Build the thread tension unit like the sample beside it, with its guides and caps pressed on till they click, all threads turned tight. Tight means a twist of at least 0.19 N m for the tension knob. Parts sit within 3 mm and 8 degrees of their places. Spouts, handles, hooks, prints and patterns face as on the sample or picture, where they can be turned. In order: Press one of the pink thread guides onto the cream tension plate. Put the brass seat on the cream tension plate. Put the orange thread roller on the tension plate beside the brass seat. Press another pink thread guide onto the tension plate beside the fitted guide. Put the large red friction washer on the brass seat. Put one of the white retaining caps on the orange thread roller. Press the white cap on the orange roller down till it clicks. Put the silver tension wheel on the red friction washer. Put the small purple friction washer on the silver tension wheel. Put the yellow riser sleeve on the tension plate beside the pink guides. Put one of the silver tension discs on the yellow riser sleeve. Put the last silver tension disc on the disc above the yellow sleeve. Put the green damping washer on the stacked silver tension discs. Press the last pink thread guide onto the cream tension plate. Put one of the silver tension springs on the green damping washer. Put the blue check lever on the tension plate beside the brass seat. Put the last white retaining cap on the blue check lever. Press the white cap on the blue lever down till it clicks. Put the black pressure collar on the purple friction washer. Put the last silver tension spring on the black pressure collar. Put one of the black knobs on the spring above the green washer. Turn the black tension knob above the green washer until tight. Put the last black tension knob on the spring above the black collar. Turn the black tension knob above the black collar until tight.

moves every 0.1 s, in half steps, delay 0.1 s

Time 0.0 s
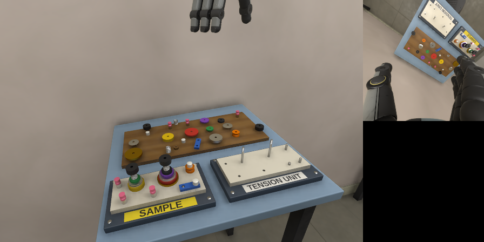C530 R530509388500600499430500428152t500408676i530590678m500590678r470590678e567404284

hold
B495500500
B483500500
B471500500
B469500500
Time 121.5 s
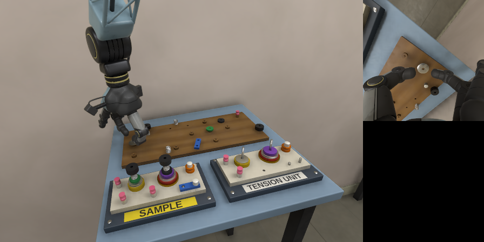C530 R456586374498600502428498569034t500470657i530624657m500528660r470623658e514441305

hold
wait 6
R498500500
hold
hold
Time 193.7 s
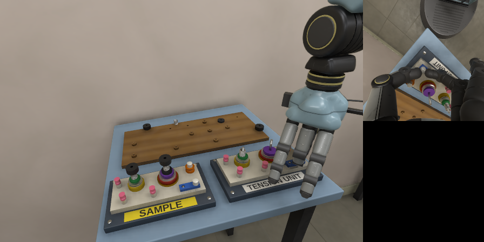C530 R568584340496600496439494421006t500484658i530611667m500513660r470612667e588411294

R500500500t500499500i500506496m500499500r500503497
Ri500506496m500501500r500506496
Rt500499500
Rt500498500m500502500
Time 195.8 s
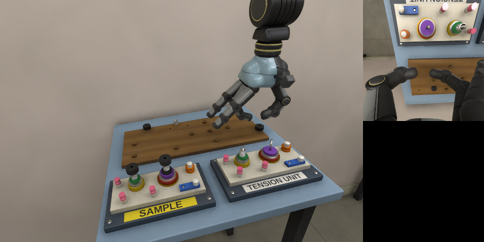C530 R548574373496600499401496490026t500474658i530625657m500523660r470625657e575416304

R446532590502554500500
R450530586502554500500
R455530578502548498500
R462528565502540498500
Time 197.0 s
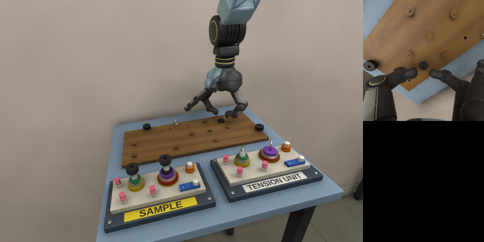C530 R531587403498600502415497552026t500474658i530624657m500523660r470625657e555435324

hold
hold
R498510498
R496518498
R498524498
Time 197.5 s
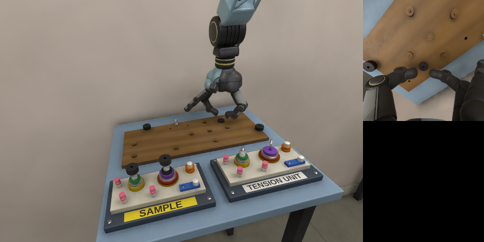C530 R531588403498600502415497552026t500474658i530624657m500523660r470625657e555435324

R500520500
R500514500
R500510500
hold
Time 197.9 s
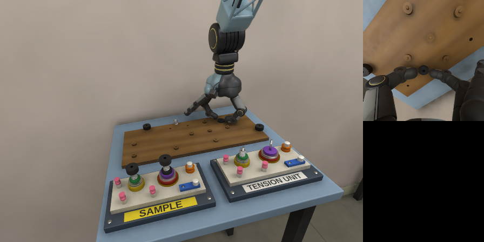C530 R530592403498600502415497552026t500474658i530624657m500523660r470625657e555437326

hold
Rt500503500m500498500
Rt500506500m500495500
hold
Rm500495500
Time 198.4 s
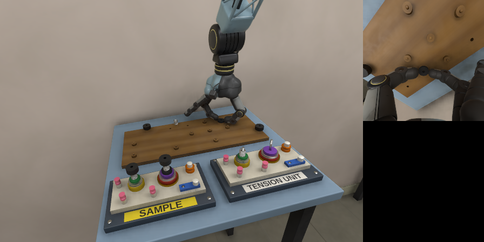C530 R531592403498600502415497552020t500478658i530624657m500521660r470625657e555437327

Rt500498500m500499500
Rt500500499i500497502m500497498r500496503
Ri500494505r500493506
Rt500502499i500493506m500497498r500493506
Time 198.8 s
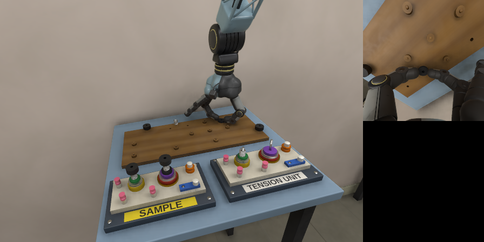C530 R530592403498600502415497552017t500478658i530622659m500519660r470623658e555437327

Ri500492506m500498500r500493505
Ri500492506r500492506
Rr500493505
Rt500502499i500495503m500497499r500495504
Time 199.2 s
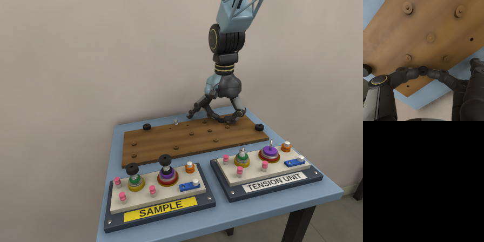C530 R531592403498600502415497552016t500479657i530613666m500518659r470614666e555437326

R498500500i500496503m500496499r500496503
Rt500503499i500496502r500497502
R500498500i500497502m500495499r500497502
R500496500t500504499i500496502m500494498r500497502
R500492500t500505498i500495503r500495503
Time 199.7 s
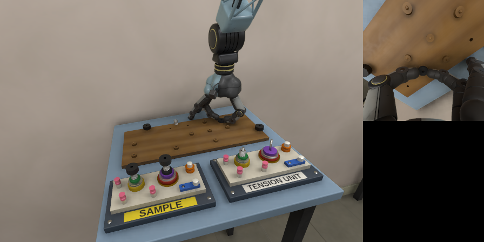C530 R530592403498600502415497552016t500479657i530608669m500518660r470608669e555437326

R500488500t500506498i500493504m500492497r500495503
R503484492i500492504m500492496r500495503
R508480483i500493503r500495503
R516472459
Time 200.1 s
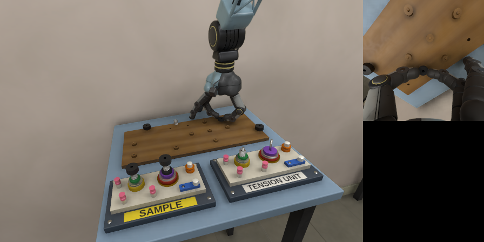C530 R531590402498600502415497552015t500479658i530601673m500518661r470603673e555435325

R524466436i500497502r500497501
R530464416
R534464409i500498501r500498501
R536464407r500496501
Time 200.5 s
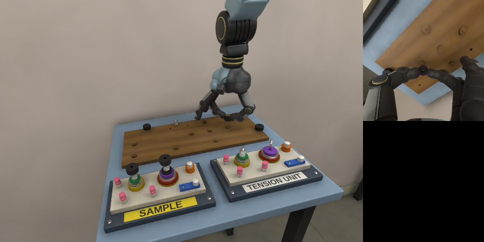C530 R535583390497600502415497552015t500479658i530596676m500518661r470599675e558427316

R537464405
R535464405
R535466405
R534468407
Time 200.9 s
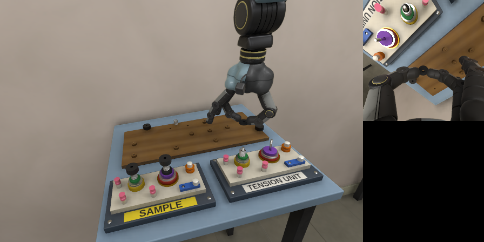C530 R542576371497600503415496552015t500479658i530595676m500518661r470594676e564415300

R532472410
R529484422
R524496438
R516508461
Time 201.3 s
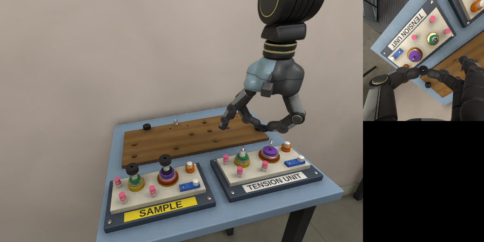C530 R549570352497600503415496552015t500479658i530595676m500518661r470594676e569407284

R508512481
R503510494
hold
hold
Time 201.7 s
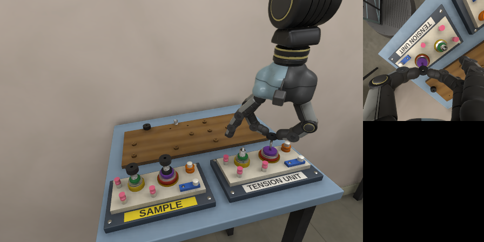C530 R551572347498600502415497552015t500479658i530595676m500518661r470594676e570407282

hold
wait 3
R500502500
R502504500
R502506500
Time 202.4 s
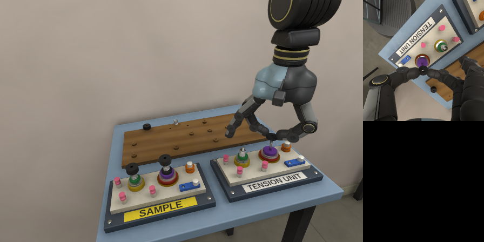C530 R551572347498600502415497552015t500479658i530595676m500518661r470594676e570407283

hold
R500504500
R500506500
R500508500
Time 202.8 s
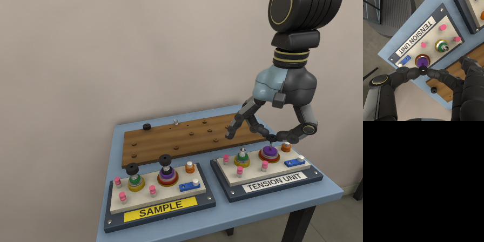C530 R552573347498600502415497552015t500479658i530595676m500518661r470594676e570407284

R500506500
R500504500
hold
hold
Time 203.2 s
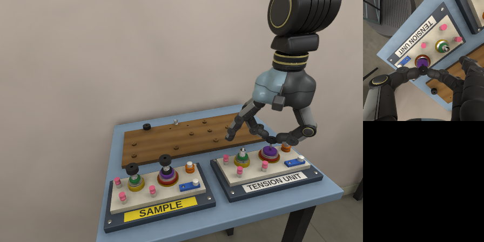C530 R552574347498600502415497552015t500479658i530595676m500518661r470594676e570408285

hold
R500506498
R500514500
R500524500
R500528500
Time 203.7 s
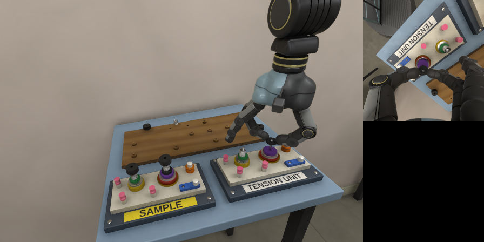C530 R552576347498600502415497552015t500479658i530595676m500518661r470594676e569408286

R500524500
R500516500t500504498m500494497
R500510500t500501499m500498499
Rt500499500m500501500
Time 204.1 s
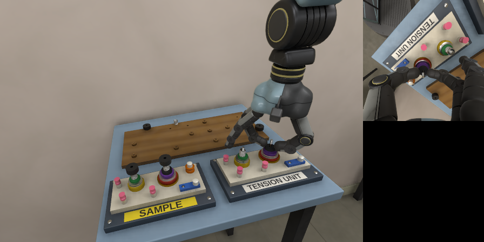C530 R552581347498600502415497552015t500479658i530595676m500518661r470594676e568410291

hold
Rt500499500m500502500
Rt500498500m500502500
Rt500496500i500510495m500504500r500510495
Rt500497500i500519489r500520489
Ri500520488m500502500
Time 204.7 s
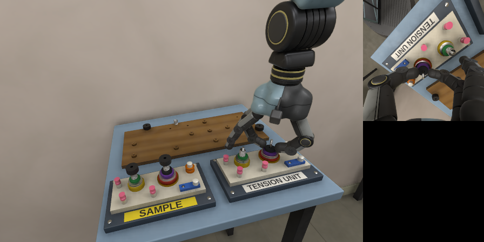C530 R552581347498600502415497552020t500477658i530596675m500520660r470596675e568411291

R500498500i500518488r500514491
R500492500i500513491r500511492
R500484500i500508494r500510493
R500474500i500504496r500507494
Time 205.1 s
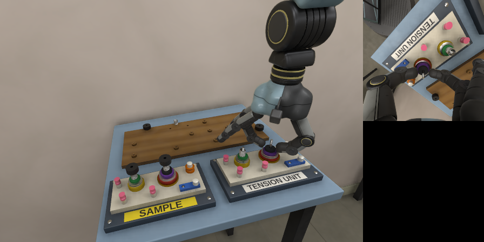C530 R552581347498600502415497552023t500476658i530620661m500522661r470617663e568410291

R500472500
R500478500r500502498
R502488498
hold
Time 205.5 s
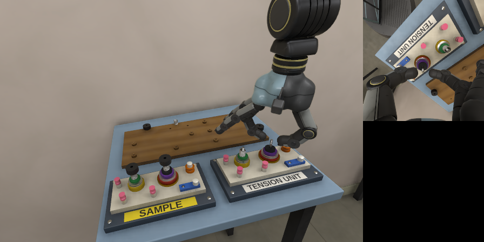C530 R552575347498600502415497552024t500475658i530624657m500522661r470624657e569408286

R500498500i500501500
hold
hold
Rt500499502m500501501
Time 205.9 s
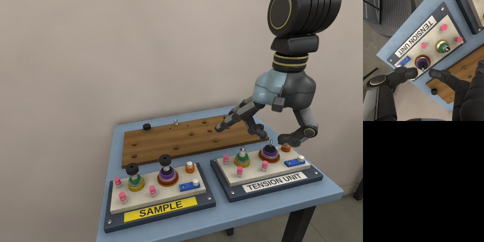C530 R552575347498600502415497552024t500475658i530625657m500522661r470625657e570408285

Rt500488511m500513510
Rt500464520m500537519
Rt500447518m500557517
Rt500445507m500552506
Rt500465499m500532498
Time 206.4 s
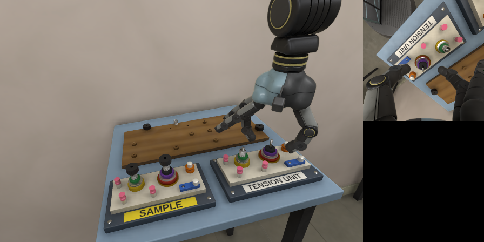C530 R552575347498600502415497552089t500446678i530625657m500558680r470625657e570408285

Rt500481496m500514497
hold
Rt500496499
R500496500t500501499m500497500
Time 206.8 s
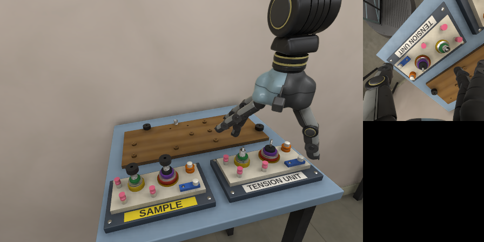C530 R552575347498600502415497552152t500409677i530625657m500590678r470625657e570408285

R500484500t500505500m500493500
R498464502500494502500t500508500m500490500
R493440505500484502500t500510500m500490500
R480430518500474500500t500510499m500490499
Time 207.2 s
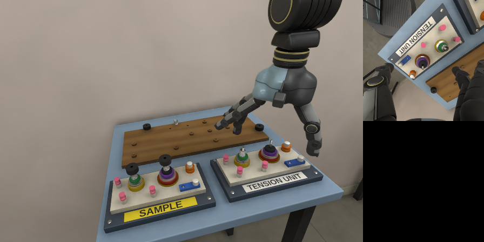C530 R551571347497600502414497551146t500413677i530625657m500583678r470625657e571407282

R456438538500462500500t500508499m500490499
R435462556500454500500t500507499m500490499
R426492568500452500500t500506500m500490500
R424516569500452500500t500507500m500489501
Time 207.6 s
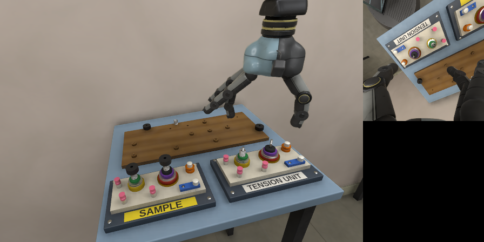C530 R544559354496600501404496528123t500424676i530625657m500570678r470625657e571405278

R422526569500452500500t500508500m500489501
R422528569500452502500t500508500m500488500
R424528569500452502500t500509500m500489500
R424528569502452502500t500509500m500489500
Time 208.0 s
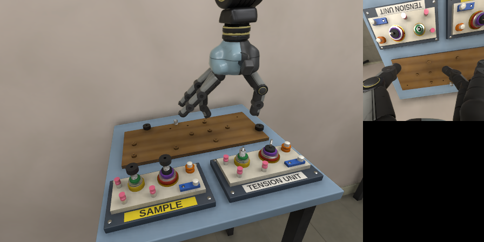C530 R527563368497600499400497493101t500432676i530625657m500557678r470625657e565412295

R424528569502452502500t500509500m500489500
R424526567502452502500t500509500m500488500
R424526569502452502500t500509500m500488500
R424526567502452502500t500509500m500488500
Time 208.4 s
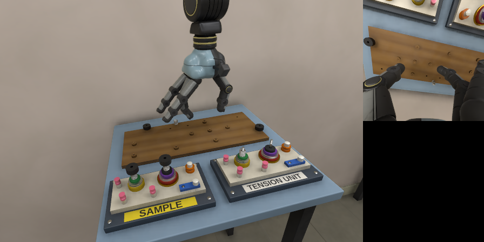C530 R511569383496600497409496458078t500442676i530625657m500543678r470625657e560423311

R426528566500454502500t500509500m500488500
R432528560500458500500t500510500m500488500
R443526551502464500500t500511500m500489500
R454520538502472502500t500512500m500495500
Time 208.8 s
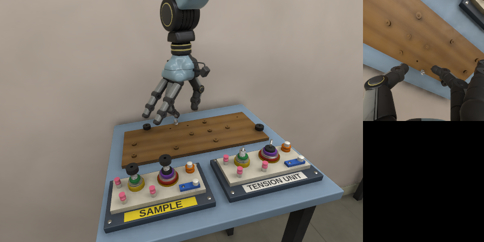C530 R496575396497600495428495431054t500452676i530625657m500529678r470625657e554436326

R472516524502482502500t500512500m500496500
R487512513502492502500t500512500
R494508503t500512500
Rt500506499m500497499
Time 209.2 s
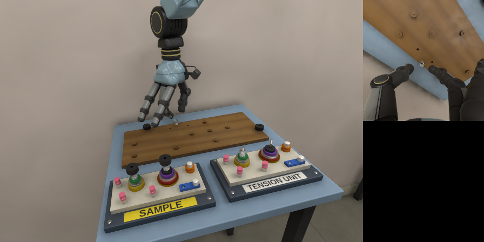C530 R489579402497600495439494421034t500465676i530625657m500522678r470625657e551443332

Rt500510497i500498502m500484494r500496503
Rt500502500i500499500m500500499r500500501
Rt500504500m500504501
Rt500505499i500499500m500497499r500499501
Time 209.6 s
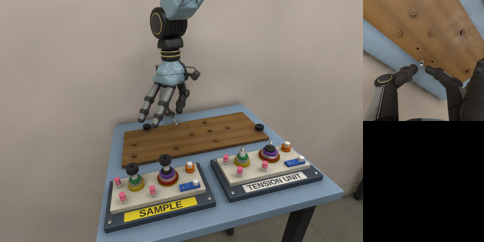C530 R489579402497600496439495421015t500475675i530624658m500513675r470623658e551443332

R500498500500498500500t500499501i500504497m500504502r500501500
Rt500499500m500502501
Rt500500501i500505496m500506502
Ri500504496
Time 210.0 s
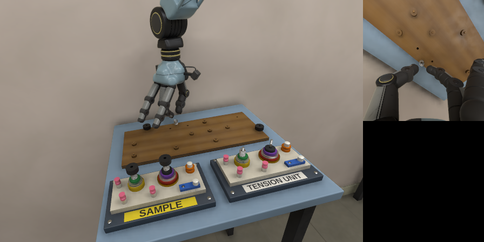C530 R489579402497600496440495421020t500475675i530621660m500519677r470624657e551443332

hold
R500506500
R502518502i500501499
R502530502
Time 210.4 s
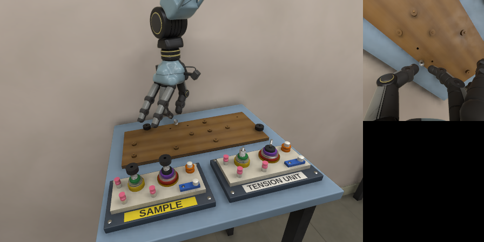C530 R489579402497600496440495421022t500476676i530624657m500521678r470624657e551444332

R502534502
R500530500e486512505
R500520500e488506501
R500510498e494504501
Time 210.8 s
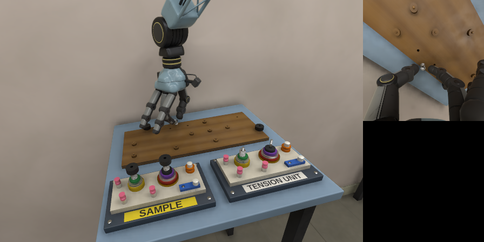C530 R489586403497600495440494421022t500477676i530625657m500521678r470624657e550447334

Re500502502
R500500500
Rt500501500m500499500
R500500500t500505500m500495500
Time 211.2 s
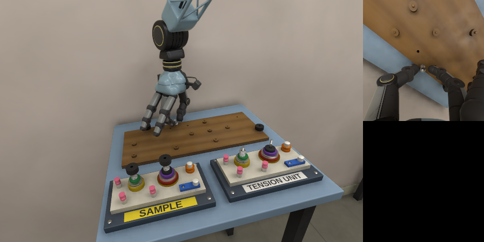C530 R489587403497600496440494421022t500477676i530625657m500521678r470624657e549447334

hold
Rt500505500m500495500
Rt500505500m500495500
Rt500502500m500498500
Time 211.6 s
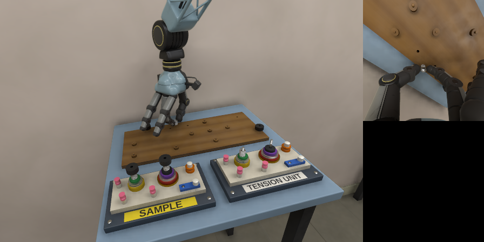C530 R489587403497600496440495421013t500481676i530625657m500517678r470624657e549447334

Rt500502499i500498502m500495498r500498501
Rt500503498i500493506m500494497r500493506
Rt500505498i500493506m500492497r500493506
Ri500492506m500494498r500493506
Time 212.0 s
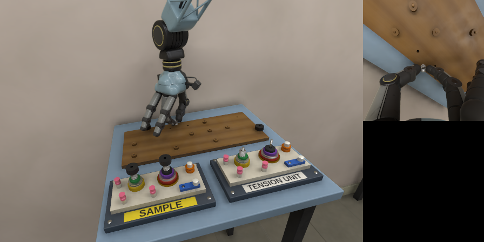C530 R489587403497600496440495421011t500481676i530623659m500515678r470622659e549447334

Ri500492506r500492506
Ri500492506r500492506
Ri500492505r500493505
hold
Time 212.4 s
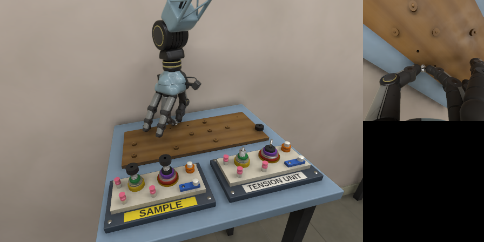C530 R489587403497600496440495421010t500482676i530613666m500515678r470613667e549447334

R500496500i500495503m500493498r500497502
R500492500
R505486494
R511482489
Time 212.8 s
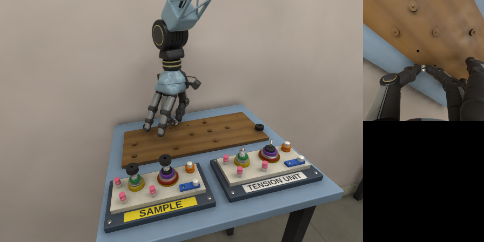C530 R489586403497600496440495421010t500482676i530606670m500515678r470608670e549447334

R531478473
R550476456
R565474442
R574476432
